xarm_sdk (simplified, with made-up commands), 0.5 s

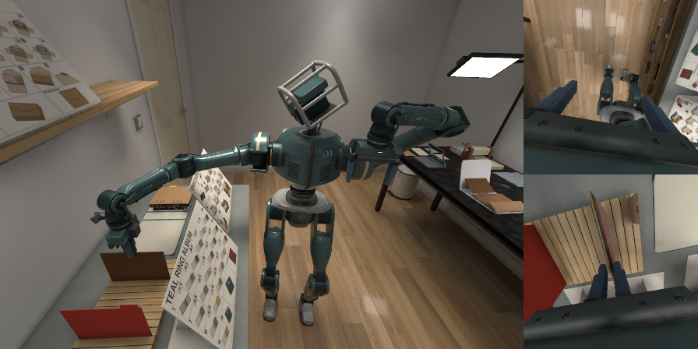R 483 -596 1020, 0 1 -100, -99 -16 -1, 12. L 313 163 1270, 0 0 -100, 0 -100 0, 110. Base. Camera 990 -108 1649, -86 -9 -50, -11 99 2
right.set_servo_cartesian([482.7, -595.7, 1020.3, -179.6, 0.5, -80.5])
right.set_gripper_position(95)
left.set_servo_cartesian([312.6, 163.1, 1269.6, 179.9, 0.0, 0.1])
left.set_gripper_position(850)
base.move(0.0, 0.0, 0.0)

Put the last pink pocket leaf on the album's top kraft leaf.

right.set_servo_cartesian([482.6, -595.7, 1015.4, -179.5, 0.4, -80.5])
right.set_gripper_position(3)
base.move(-0.1, 0.0, 0.0)
